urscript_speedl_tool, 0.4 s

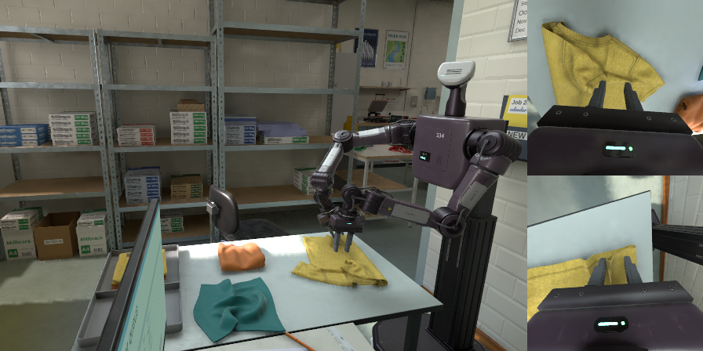R 356 636 1447, 40 91 3, 91 -40 8, 33. L 295 550 1124, -10 99 -2, -98 -11 -16, 33. Base. Camera 662, 0 24 97, 100 -2 0

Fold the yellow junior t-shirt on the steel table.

speedl(in_tool([0.000, 0.004, -0.042, 0.01, 0.00, 0.00]), a=5) # right
rq_move(180) # right
speedl(in_tool([-0.007, 0.024, 0.006, -0.03, -0.03, 0.14]), a=5) # left
rq_move(179) # left
set_base([0.000, 0.000, 0.000])
